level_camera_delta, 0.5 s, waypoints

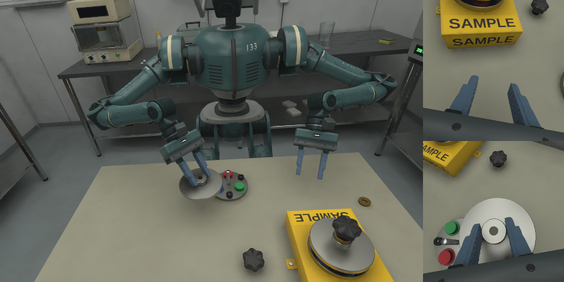R -64 442 468, 44 77 -47, -73 -1 -68, 36. L 242 481 503, -25 75 -61, -93 -2 36, 46. Base. Camera 552, -4 57 82, 100 8 0

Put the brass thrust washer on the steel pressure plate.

R520501508499497500489 L646513452503464498500 B500500500
